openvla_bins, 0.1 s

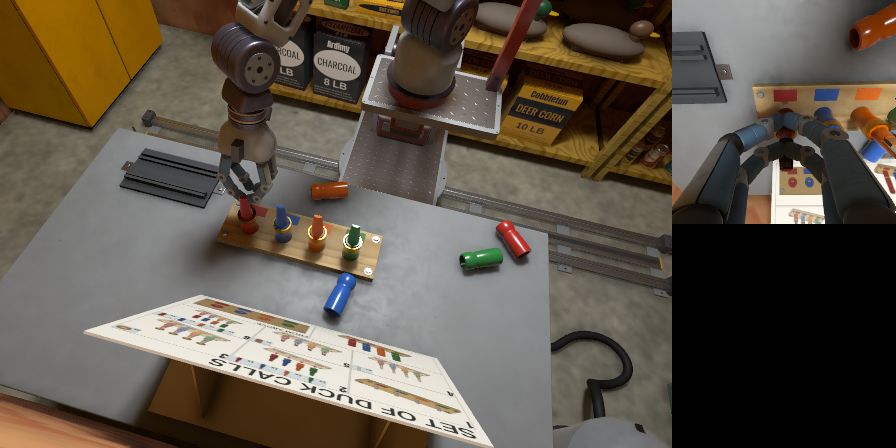R -161 -61 759, -13 69 71, 96 25 -7, 0, tips 18 -6 147, 18 6 147, -18 6 143, -18 -6 143. Camera 1583, 6 -53 -85

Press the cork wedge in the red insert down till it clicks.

128 128 128 128 128 128 0 128 127 128 128 128 128 128 128 128 128 128 128
